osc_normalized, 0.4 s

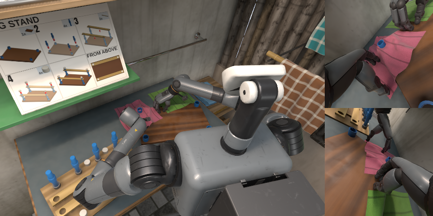R 611 34 834, 0 0 -100, 4 100 0, 11, tips 17 33 124, 25 60 125, 6 60 125, -14 60 121. L 541 218 819, 1 -1 -100, -100 1 -1, 85, tips 16 4 123, 28 -97 125, 6 -98 125, -17 -98 121. Base. Camera -217 283 1730, 67 -20 -71, -23 -97 7

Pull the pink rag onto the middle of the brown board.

[0.000, 0.000, 0.000, 0.000, 0.000, 0.000, 0.77, 0.000, 0.000, 0.000, 0.001, -0.008, -0.003, 0.000, 0.000, 0.000, 0.000, 0.000, 0.000, 0.003, -0.001, -0.025, 0.000, 0.000, 0.000, -0.78, 0.000, 0.000, 0.000, 0.000, 0.000, 0.000, 0.000, 0.000, 0.000, 0.000, 0.000, 0.000, 0.000, 0.000, 0.000]
